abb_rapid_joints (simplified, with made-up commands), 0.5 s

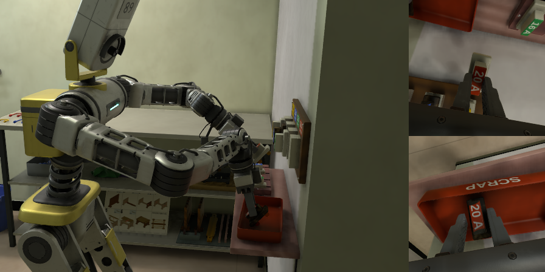R joints 73 16 -81 86 59 -87 68, 515 -28 57, 28 0 -96, 1 100 0, 33. L joints 80 46 -81 125 34 -82 76, 513 144 186, 79 -2 -61, 4 100 2, 17. Torso joints 413. Camera 483 -1155 576, -9 96 -27, 99 10 2
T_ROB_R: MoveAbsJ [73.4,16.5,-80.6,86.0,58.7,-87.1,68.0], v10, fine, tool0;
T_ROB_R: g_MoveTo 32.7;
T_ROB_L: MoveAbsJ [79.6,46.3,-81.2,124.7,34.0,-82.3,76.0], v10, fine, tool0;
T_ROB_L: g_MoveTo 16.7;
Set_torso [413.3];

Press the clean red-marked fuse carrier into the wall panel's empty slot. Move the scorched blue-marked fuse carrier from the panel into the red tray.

T_ROB_R: MoveAbsJ [78.0,27.8,-75.4,100.4,62.9,-93.9,68.4], v200, fine, tool0;
T_ROB_L: MoveAbsJ [79.4,34.5,-85.8,125.3,18.2,-90.6,85.4], v150, fine, tool0;
T_ROB_L: g_MoveTo 0.0;
